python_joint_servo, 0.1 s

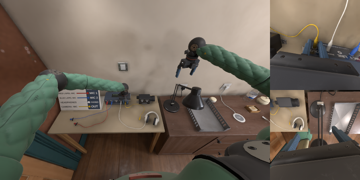R joints 41 74 -33 115 -98 103 -146, 643 -521 446, 0 0 -100, 0 -100 0, 110. L joints 82 8 -124 74 91 -54 -125, 796 -80 60, -1 0 -100, 23 97 0, 25. Torso joints 913. Base. Camera 147 -27 875, 69 -17 -70, -24 -97 0
right.servo_j([0.718, 1.293, -0.584, 2.009, -1.704, 1.792, -2.550])
right.gripper.move(0.110)
left.servo_j([1.430, 0.144, -2.157, 1.299, 1.594, -0.944, -2.180])
left.gripper.move(0.025)
torso.move(0.913)
base.move(0.000, 0.000, 0.000)

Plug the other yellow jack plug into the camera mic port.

right.servo_j([0.717, 1.295, -0.582, 2.013, -1.702, 1.792, -2.548])
left.servo_j([1.441, 0.148, -2.161, 1.315, 1.593, -0.940, -2.170])
